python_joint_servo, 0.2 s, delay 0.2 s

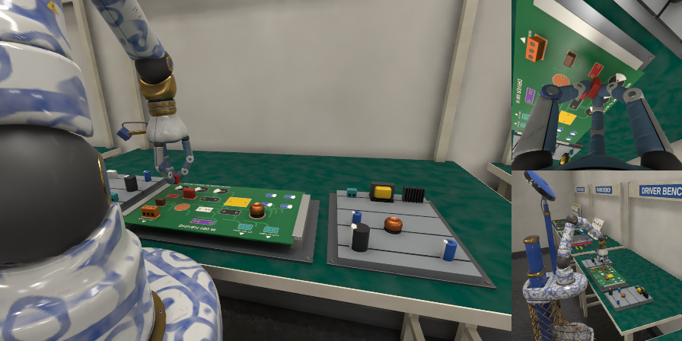R joints -64 20 -27 115 10 47 10, 372 259 80, 3 -1 -100, 93 37 2, 5, tips 0 -17 145, 5 5 143, -5 5 144. Torso joints 478. Base. Camera 10 -267 299, 75 58 -33, 60 -80 -4
arm.servo_j([-1.114, 0.354, -0.474, 2.003, 0.177, 0.813, 0.167])
arm.gripper.move(0.005)
arm.move_thumb(0.000, -0.017, 0.145)
arm.move_index(0.005, 0.005, 0.143)
arm.move_middle(-0.005, 0.005, 0.144)
torso.move(0.478)
base.move(0.000, 0.000, 0.000)

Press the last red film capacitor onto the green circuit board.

arm.servo_j([-1.110, 0.389, -0.452, 2.012, 0.205, 0.768, 0.164])
arm.gripper.move(0.035)
arm.move_thumb(0.000, 0.016, 0.123)
arm.move_index(-0.026, -0.015, 0.111)
arm.move_middle(0.027, -0.016, 0.108)
